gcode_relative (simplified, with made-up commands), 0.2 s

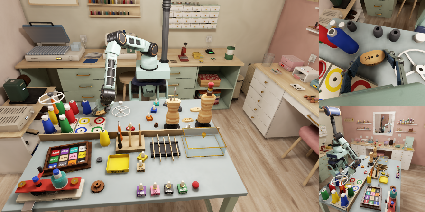R 393 -353 881, -53 -34 -78, -55 84 0, 86. Base. Camera 1508 -73 1683, -82 9 -57, 9 100 3

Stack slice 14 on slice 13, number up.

G91 G1 X0.0 Y0.0 Z0.0 A0.0 B0.0 C0.0 S80.7
